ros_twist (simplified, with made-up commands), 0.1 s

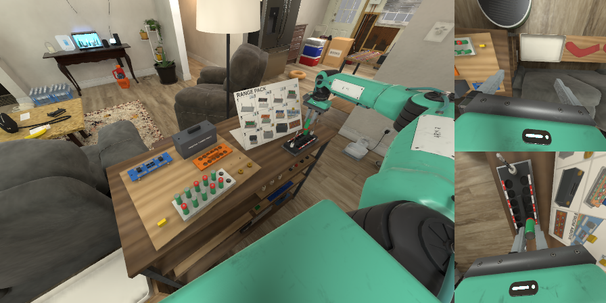R 541 -740 134, -1 1 -100, 99 15 -1, 20. L 405 348 367, 0 0 -100, 0 100 0, 110. Base. Head -28 45. Camera 126 -39 598, 63 -33 -71, -46 -89 0

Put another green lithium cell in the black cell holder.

right_twist: {linear: {x: 0.003, y: -0.004, z: -0.106}, angular: {x: 0.02, y: -0.02, z: 0.00}}
right_gripper: {position: 0.010}
left_twist: {linear: {x: 0.000, y: 0.000, z: 0.000}, angular: {x: 0.00, y: 0.00, z: 0.00}}
left_gripper: {position: 0.110}
cmd_vel: {linear: {x: 0.000, y: 0.000}, angular: {z: 0.00}}
head: {pan: 0.00, tilt: 0.00}
